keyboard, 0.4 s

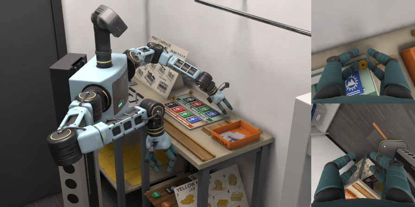R 14 827 1189, 17 98 -4, -96 17 23, 30, tips 19 -23 131, 19 23 131, -19 23 131, -19 -23 131. L 357 977 1920, 58 80 14, 22 0 -97, 18, tips 19 17 131, 19 -17 131, -19 -17 131, -19 17 131. Base. Camera 1018, -1 44 90, 100 2 0

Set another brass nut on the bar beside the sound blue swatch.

L> f3 q1 z10 thumb 0 1 0 index 0 -1 0 middle 0 -5 0 ring 0 5 1
